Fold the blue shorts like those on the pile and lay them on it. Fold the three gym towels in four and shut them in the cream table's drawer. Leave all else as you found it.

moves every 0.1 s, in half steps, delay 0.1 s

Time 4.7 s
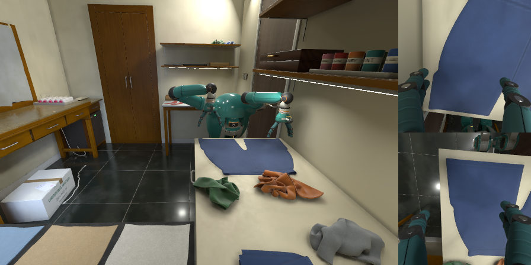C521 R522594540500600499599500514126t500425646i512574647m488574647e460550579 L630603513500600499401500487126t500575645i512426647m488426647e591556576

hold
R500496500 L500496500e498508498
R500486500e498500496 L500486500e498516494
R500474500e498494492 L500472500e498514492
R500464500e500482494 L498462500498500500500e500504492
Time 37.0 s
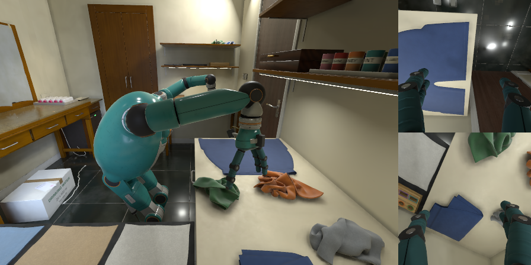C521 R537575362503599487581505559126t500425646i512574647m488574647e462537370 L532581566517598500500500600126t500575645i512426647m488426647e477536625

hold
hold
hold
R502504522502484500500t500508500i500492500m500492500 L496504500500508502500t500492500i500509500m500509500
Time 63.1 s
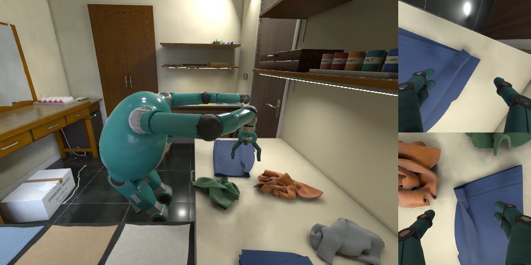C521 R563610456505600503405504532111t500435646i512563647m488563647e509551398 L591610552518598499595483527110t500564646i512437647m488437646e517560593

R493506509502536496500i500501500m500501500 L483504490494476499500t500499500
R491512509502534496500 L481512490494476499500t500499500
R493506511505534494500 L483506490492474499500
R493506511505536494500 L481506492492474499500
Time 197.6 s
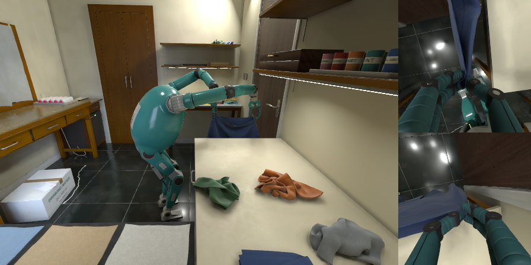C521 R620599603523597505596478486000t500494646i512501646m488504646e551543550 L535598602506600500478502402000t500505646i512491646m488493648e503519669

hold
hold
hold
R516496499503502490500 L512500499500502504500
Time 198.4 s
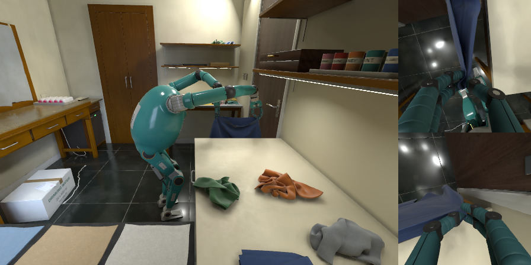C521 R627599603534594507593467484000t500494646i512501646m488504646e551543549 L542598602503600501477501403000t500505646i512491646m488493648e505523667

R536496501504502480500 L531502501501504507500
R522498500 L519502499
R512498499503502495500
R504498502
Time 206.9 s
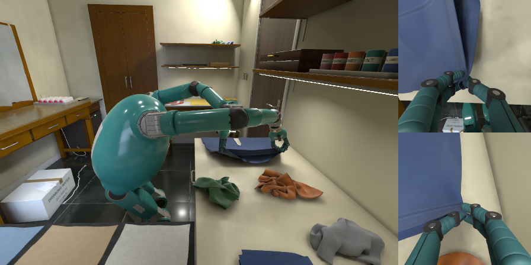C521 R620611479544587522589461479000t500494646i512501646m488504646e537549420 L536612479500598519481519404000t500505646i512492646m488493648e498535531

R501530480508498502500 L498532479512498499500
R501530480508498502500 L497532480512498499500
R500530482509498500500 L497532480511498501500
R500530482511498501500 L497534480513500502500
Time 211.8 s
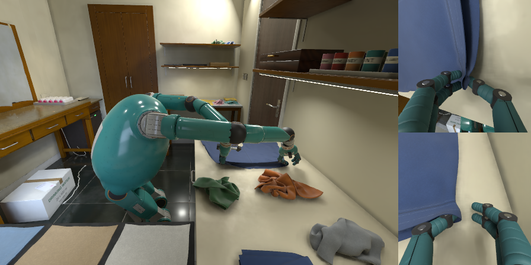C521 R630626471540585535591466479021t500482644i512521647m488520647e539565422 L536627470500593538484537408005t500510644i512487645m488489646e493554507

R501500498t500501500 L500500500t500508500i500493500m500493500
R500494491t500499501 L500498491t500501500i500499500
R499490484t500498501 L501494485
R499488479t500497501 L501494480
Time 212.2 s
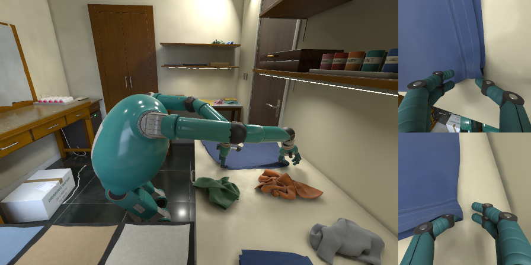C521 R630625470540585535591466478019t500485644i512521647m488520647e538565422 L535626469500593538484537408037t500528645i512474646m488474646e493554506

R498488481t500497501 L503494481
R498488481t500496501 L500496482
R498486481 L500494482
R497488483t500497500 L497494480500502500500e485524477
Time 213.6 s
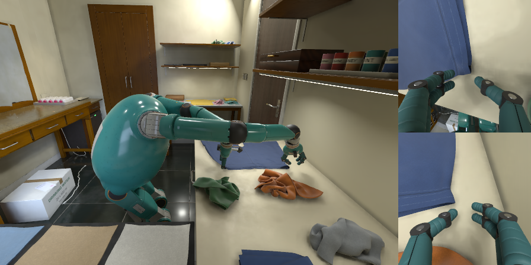C521 R630619460540585535591466478025t500478645i512521647m488520647e537561414 L535624463500593538483537409035t500527645i512474646m488474646e487562497

R480476499486502502500 L499482520484506501500
R480470499483504503500t500494500 L498476526479508501500
R474468498480504503500 L495472527477510502500
R467458494473506504500m500501500e493448501 L494466533471512503500
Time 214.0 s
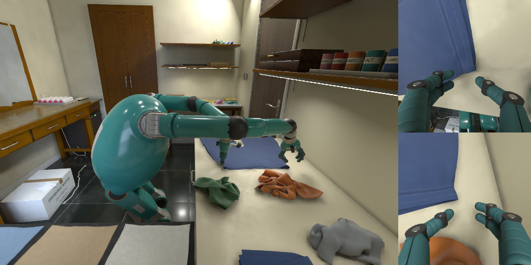C521 R627615460540588527591465480039t500471645i512527647m488527647e536556412 L535621466501596528480528406039t500529645i512473646m488473646e496555512

R465450493470506505500e495442511 L494460538467514503500
R463448497469506504500 L495460540466514505500
R462460496478512507500 L492464541473518504500
R458476494495524511500 L487472543487526503500
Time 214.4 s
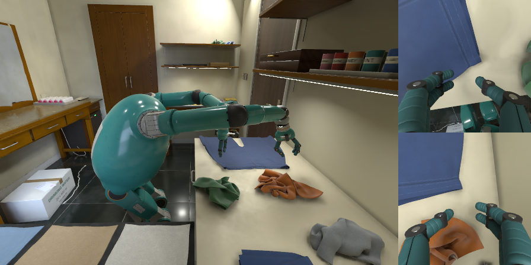C521 R618604459538592504591463483040t500471645i512528647m488528647e535545413 L534612474501600503468503405039t500529645i512472646m488472646e502549538

R457486492504530513500 L484476544497532501500
R457488492508532515500 L484478544501534503500
R455488495510534516500 L483478545501534503500
R455488495511534514500 L484478545500534500500
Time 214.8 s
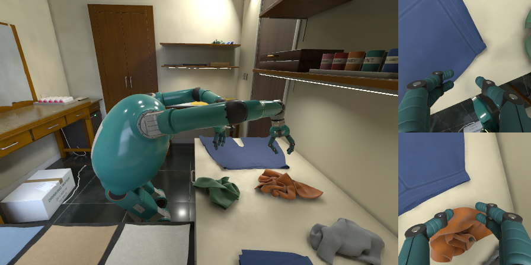C521 R608601457529596499588473461040t500471645i512528647m488528647e533541411 L531606483500600500446500416039t500529645i512472646m488472646e502547552

R456488493509532513500 L484478544500534500500
R456488493509532513500 L484478544501534503500
R467490494507526513500 L489482535501528503500
R484496496 L495492518
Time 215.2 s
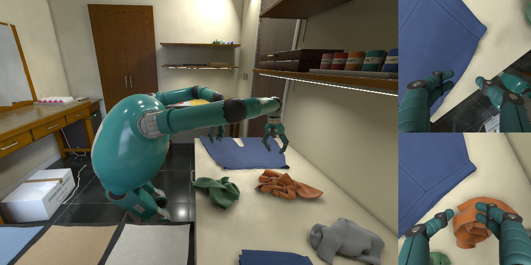C521 R599598455519598500578485439040t500471645i512528647m488528647e531538407 L527601493500600500427500432039t500529645i512472646m488472646e500545562

hold
R500502500500500500500
hold
R500500500
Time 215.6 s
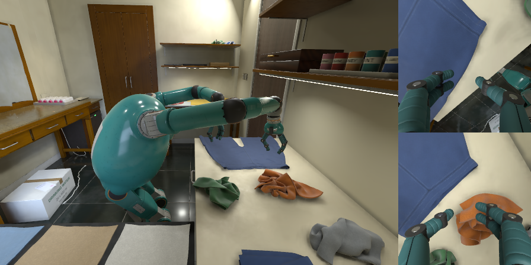C521 R597598455517598501577487437040t500471645i512528647m488528647e531538406 L527601494500600500425500434039t500529645i512473646m488472646e500545565

hold
L500500500500502500500
L498500504500506500500
L498500508500510500500
L499500511498514499500
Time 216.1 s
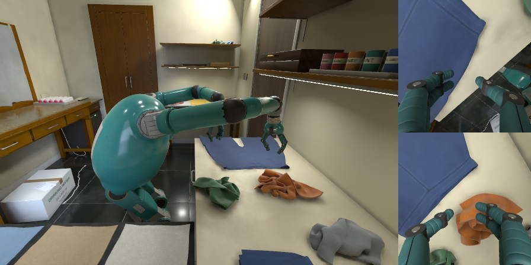C521 R598598455517598501577487437040t500471645i512528647m488528647e531538406 L527601495500600500423500436039t500529645i512473646m488472646e500545565

L500498513498518499500e495494513
L501498516499524502500
L499498520499528502500
L497500523497530501500
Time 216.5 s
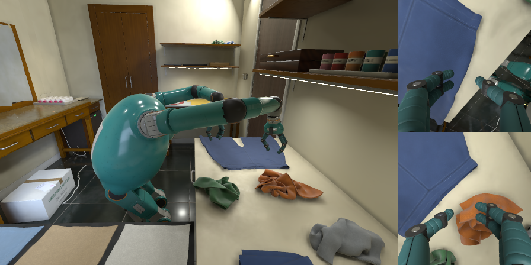C521 R597598455517598501577487437040t500471645i512528647m488528647e531538406 L527600498500600499414499449039t500529645i512473646m488472646e499545568

L496500525498534499500
L494500529498538499500e490500529
L493500530497542501500e488500532
L494500533497546501500e487502534
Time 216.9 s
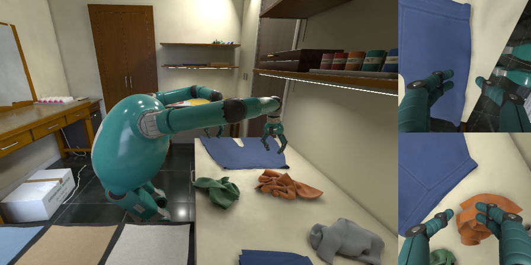C521 R598598455517598501577487437040t500471645i512528647m488528647e531538406 L526600503500600498405500470039t500529645i512473646m488472646e497546574

L493500535498548499500e486500531
L493500537498550499500e484504535
L492500538498552499500e482502536
L489504539498556499500e481506537
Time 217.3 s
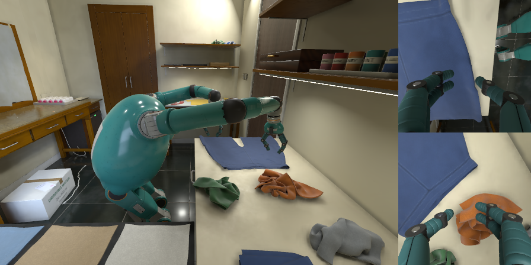C521 R597598455517598501577487437040t500471645i512528647m488528647e531538406 L524601512500600496401500511039t500529645i512472646m488472646e494546581

L489500539497558496500e478502538
L485506542498560499500e477508540
L484500544498562499500e476506537
L482500545499562497500e471500539
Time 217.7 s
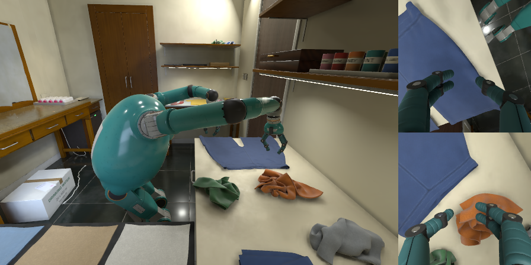C521 R598598455517598501577487437040t500471645i512528647m488528647e531539406 L522601521500600495415503553039t500529645i512472646m488472646e489547590

L480504544499562497500e471504539
L481504542499564497500e470502536
L478506543501564498500e471508535
L479500541499564497500e466500536
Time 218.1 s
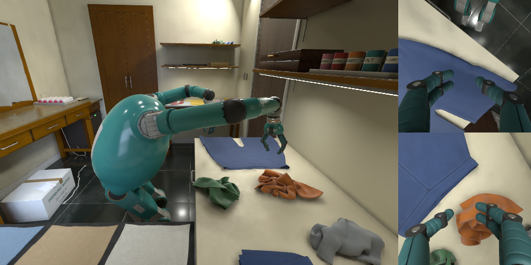C521 R597598455517598501577487437040t500471645i512528647m488528647e531539406 L518601530500600495449505586039t500529645i512472646m488472646e483548599

L475506541499564497500e464502535
L475504541501562498500e465502534
L476504539501562498500e467504530
L475506536501562498500e465500529
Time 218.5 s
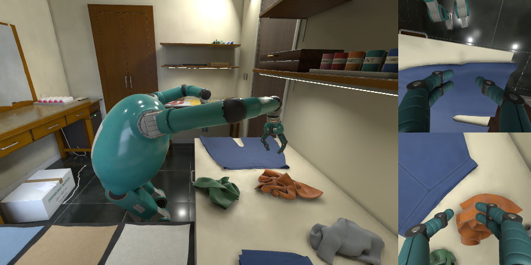C521 R597598455517598501577487437040t500471645i512528647m488528647e531538406 L512602539500600495494505600039t500529645i512472646m488472646e475548606

L473504536502560496500
L471504535501558498500
L472504533503556499500
L474504529503552499500
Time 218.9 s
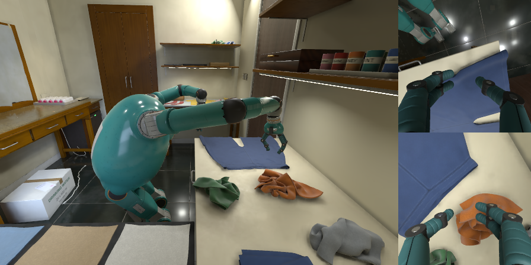C521 R597598455517598501577487437040t500471645i512528647m488528647e531538406 L507603547501600496538504592039t500529645i512472646m488472646e467549613

L476504526501550498500e469496516
L476504526500548500500e467492517
L477504524502546501500
L477504522503542499500
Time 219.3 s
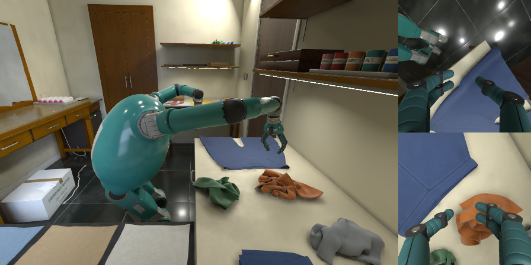C521 R598598455517598501577487437040t500471645i512528647m488528647e531538406 L502604552501600497566502575039t500529645i512472646m488472646e460548617

L479502519503538499500
L480502517502536501500
L483504516502532501500
L485502512502526501500
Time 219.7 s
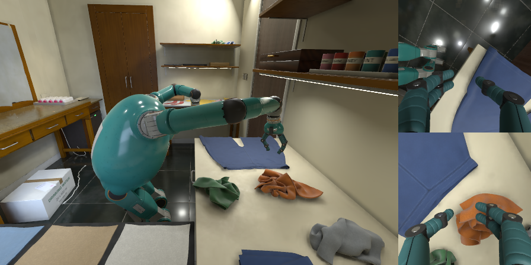C521 R597598455517598501577487437040t500471645i512528647m488528647e531538406 L497605557500600499586500552039t500529645i512472646m488472646e455549620

L486500511500522500500
L489502508500518500500
L492502507502514501500
L495500506502510501500
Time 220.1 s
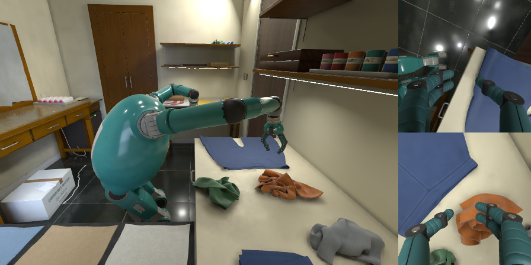C521 R597598455517598501577487437040t500471645i512528647m488528647e531538406 L494606560500600500594500535039t500529645i512472646m488472646e451549621

L496500503500506500500e495492502
hold
hold
hold
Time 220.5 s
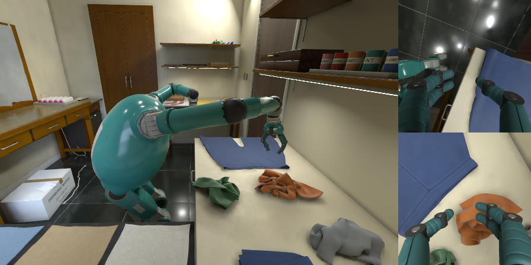C521 R597598455517598501577487437040t500471645i512528647m488528647e531538406 L493606560500600500595500531039t500529645i512472646m488472646e450548621

R487502504501516503500
R472502510502532505500
R465502511502538505500
R465502511503538504500
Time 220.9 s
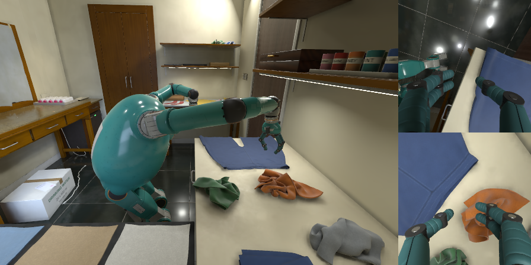C521 R595598456515599499569489429040t500471645i512528647m488528647e531538406 L494606560500600500595500531039t500529645i512472646m488472646e450548621

R468502510504538505500e495486497
R468502510504538506500
R465502511504538506500
R465504511502536505500
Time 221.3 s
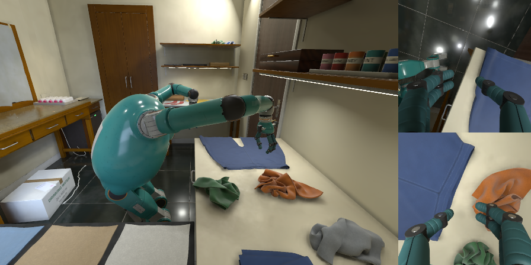C521 R586599459511599498543493410040t500471645i512528647m488528647e530535405 L493606560500600500595500531039t500529645i512472646m488472646e450547621

R468502510502536505500
R468502510504538506500
R466504510504538506500
R466504510504538506500
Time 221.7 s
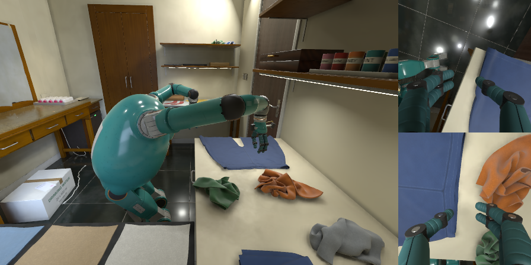C521 R580600461507600498520496402040t500471645i512528647m488528647e529535404 L493606560500600500595500531039t500529645i512472646m488472646e450548621

R467502512504536506500
R467502512502536505500
R468502510502538505500
R468504510503538504500
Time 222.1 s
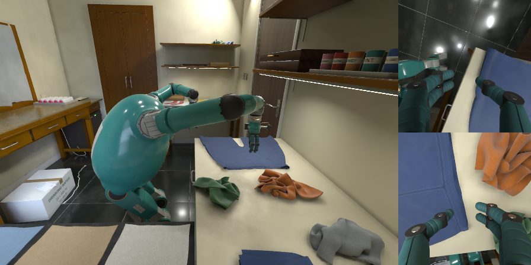C521 R571600464502600499488499401040t500471645i512528647m488528647e528534403 L493606560500600500595500531039t500529645i512472646m488472646e450548621

R469506511503536504500e495490497
R471510512501538503500
R473512513500538500500
R475514514500538500500
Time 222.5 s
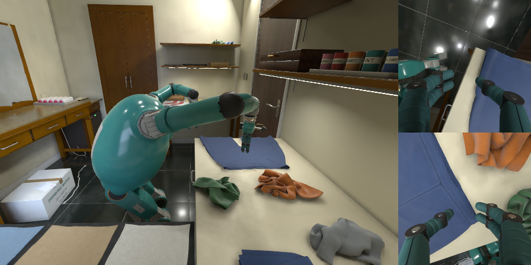C521 R565602466500600500464500407040t500471645i512528647m488528647e527533403 L493606560500600500595500531039t500529645i512472646m488472646e450548621

R473514513500538500500
R473514513500538500500
R475512514500538500500
R475512514499538502500
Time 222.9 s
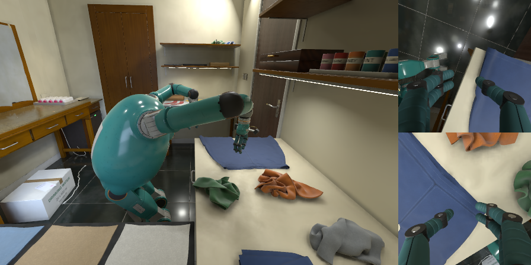C521 R560605469500600500439500421040t500471645i512528647m488528647e527532403 L494606560500600500595500531039t500529645i512472646m488472646e450548621

R473512513500536500500
R473514513500538500500
R473514513500538500500e502494510
R473512513500538500500e501490512
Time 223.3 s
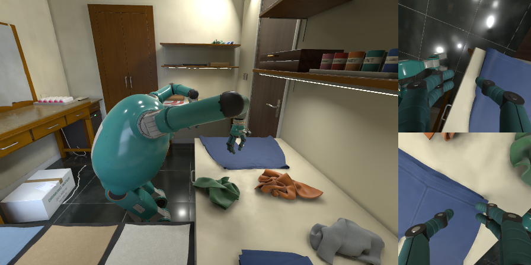C521 R553608473500600500417500445040t500471645i512528647m488528647e528532404 L493606560500600500595500531039t500529645i512472646m488472646e450548621

R475512514500538500500
R476512512499534502500
R485508508499522502500
hold
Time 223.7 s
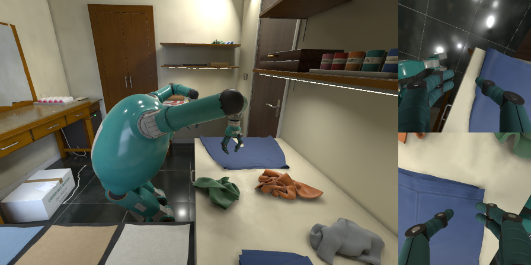C521 R548610475500600500406500466040t500471645i512528647m488528647e528531406 L493606560500600500595500531039t500529645i512472646m488472646e450547621

hold
hold
B500502498
B501506494
B502512487
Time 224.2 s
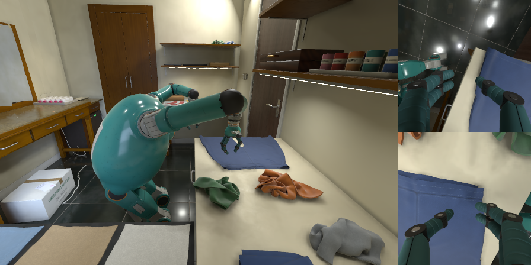C521 R548611476499600500405499469040t500471645i512528647m488528647e528531407 L494606560500600500595500531039t500529645i512472646m488472646e450547621

B503519480
B503524474
B504528469
B505532465
